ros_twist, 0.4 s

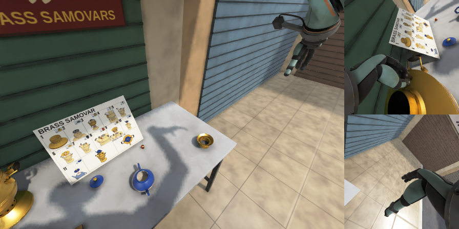R 519 -438 531, 1 0 -100, 50 -87 1, 81, tips 13 -10 103, 18 89 104, 3 90 105. L 433 592 244, 0 0 -100, -96 28 0, 18, tips 13 -24 104, 20 -55 106, 5 -54 105. Base. Camera 131 -7 690, 77 -9 -63, -10 -99 1

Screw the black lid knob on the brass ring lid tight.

right_twist: {linear: {x: 0.002, y: -0.001, z: -0.001}, angular: {x: 0.00, y: 0.00, z: 0.00}}
right_gripper: {position: 0.081}
right_thumb: {thumb_x: 0.000, thumb_y: 0.000, thumb_z: 0.000}
right_index: {index_x: 0.000, index_y: 0.000, index_z: 0.000}
right_middle: {middle_x: 0.000, middle_y: 0.000, middle_z: 0.000}
left_twist: {linear: {x: 0.003, y: -0.002, z: -0.002}, angular: {x: -0.01, y: -0.01, z: -1.57}}
left_gripper: {position: 0.003}
left_thumb: {thumb_x: 0.000, thumb_y: 0.000, thumb_z: 0.000}
left_index: {index_x: 0.000, index_y: 0.000, index_z: 0.000}
left_middle: {middle_x: 0.000, middle_y: 0.000, middle_z: 0.000}
cmd_vel: {linear: {x: 0.000, y: 0.000}, angular: {z: 0.000}}
